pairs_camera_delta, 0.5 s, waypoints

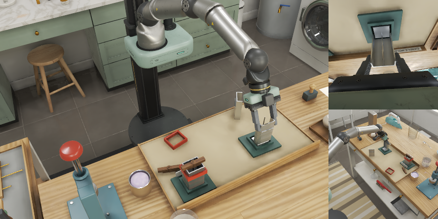R 347 51 1054, 24 93 28, 92 -31 23, 56. Base. Camera 898, -6 -73 -68

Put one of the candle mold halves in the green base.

position x=+1 y=+12 z=+12 rotation rx=-0.5 ry=+0.1 rz=+0.1 grip=-10 | base forward=+0 left=+0 turn_left=+0.0
